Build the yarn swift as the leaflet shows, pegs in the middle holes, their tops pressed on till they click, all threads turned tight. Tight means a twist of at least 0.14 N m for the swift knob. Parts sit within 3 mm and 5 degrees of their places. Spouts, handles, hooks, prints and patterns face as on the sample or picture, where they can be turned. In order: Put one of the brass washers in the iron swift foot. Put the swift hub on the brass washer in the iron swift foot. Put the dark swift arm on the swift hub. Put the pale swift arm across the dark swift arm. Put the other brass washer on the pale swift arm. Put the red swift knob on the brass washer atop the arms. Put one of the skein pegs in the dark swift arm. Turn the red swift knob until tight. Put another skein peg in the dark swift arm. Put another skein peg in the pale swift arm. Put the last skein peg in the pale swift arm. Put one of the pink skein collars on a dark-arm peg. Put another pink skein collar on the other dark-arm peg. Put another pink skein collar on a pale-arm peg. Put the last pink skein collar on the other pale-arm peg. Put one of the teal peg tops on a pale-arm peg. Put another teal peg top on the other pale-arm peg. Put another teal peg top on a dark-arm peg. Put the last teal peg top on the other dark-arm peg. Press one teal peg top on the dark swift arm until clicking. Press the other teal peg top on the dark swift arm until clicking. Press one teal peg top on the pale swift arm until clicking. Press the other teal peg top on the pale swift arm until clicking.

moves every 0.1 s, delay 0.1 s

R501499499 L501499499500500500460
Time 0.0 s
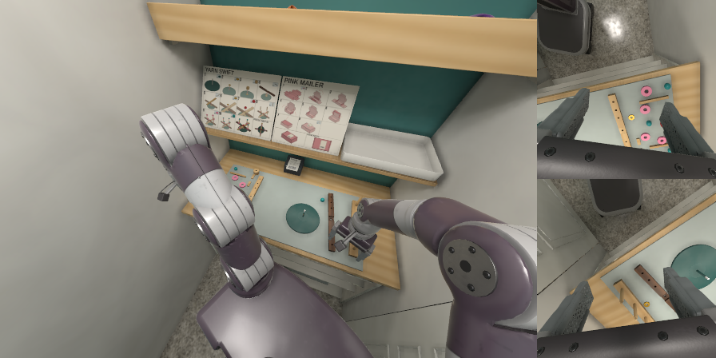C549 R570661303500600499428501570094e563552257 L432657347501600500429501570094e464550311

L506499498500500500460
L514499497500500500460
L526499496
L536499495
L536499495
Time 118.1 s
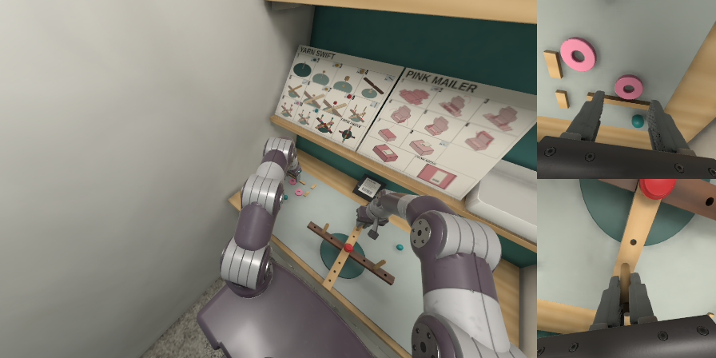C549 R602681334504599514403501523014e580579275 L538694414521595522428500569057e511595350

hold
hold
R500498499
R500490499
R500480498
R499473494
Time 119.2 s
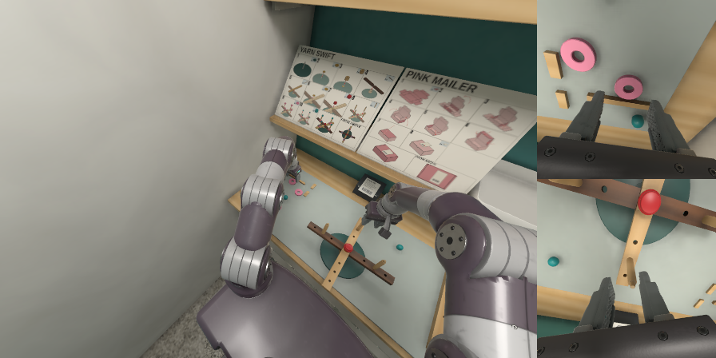C549 R601663325505599514404500528034e577565264 L538694414521595521428500569057e511595350

R509473446497517502500
R512480444497517502500
R516489443496517502500
R519497442496517502500
R522506444497517502500
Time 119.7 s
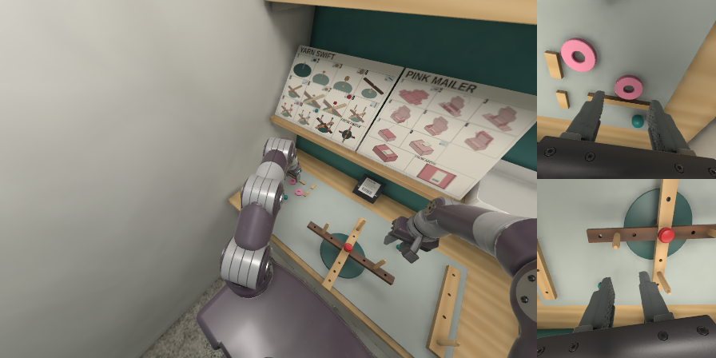C549 R606650298505599509416499555034e575551245 L538694415521595521428500569057e511595351

R525513446497517501500
R527519449497516501500
R529524451498516501500
R530528453498517502500
R530530455498517502500
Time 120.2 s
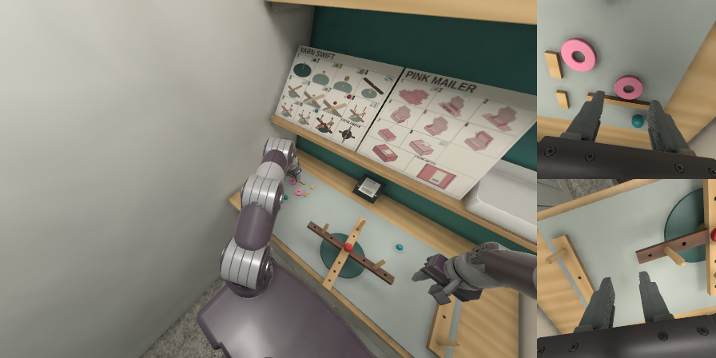C549 R619657272504600504436499577034e581551236 L538694415521595522428500569057e511595351

R530531457498517501500
R530532458498517501500
R529530460498516501500
R527527462498514501500
R521519469499510500500
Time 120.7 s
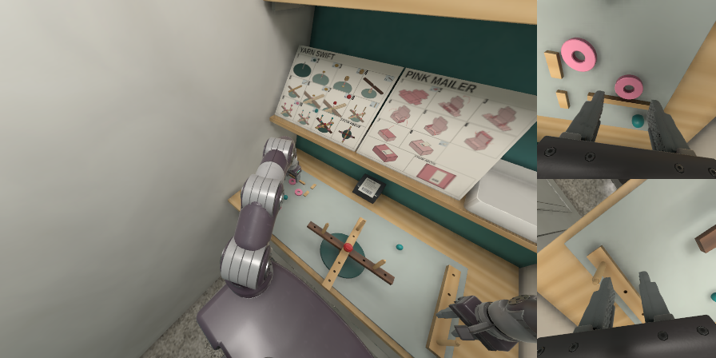C549 R634673250500600501462499592034e597559232 L538694415521595522428500569057e511595351

R514511477499506500500
R507504487
R502501495
R500500499500500499500
hold
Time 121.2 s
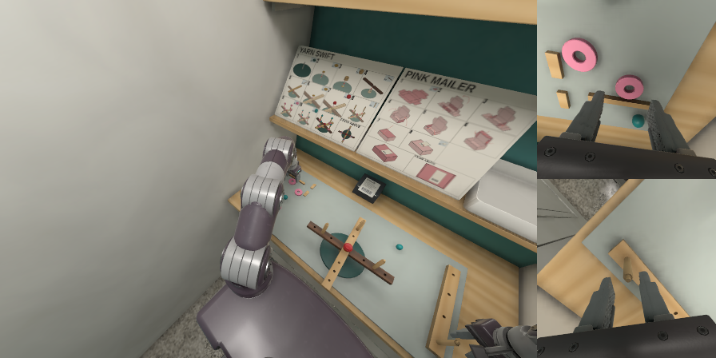C549 R640679240499600500471500596034e604564229 L538694415521595522428500569057e511595351

hold
hold
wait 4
R498509500
R498519500
R498526500
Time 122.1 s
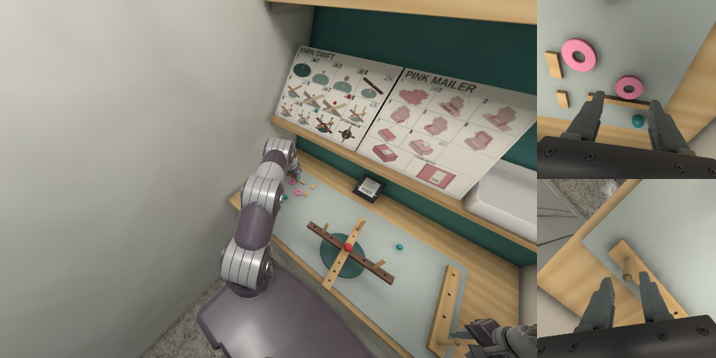C549 R640681241500600500471500596034e604565229 L538694415521595522428500569057e511595351

R499527499500500499500
R499522499
R499514499
R499506499
hold
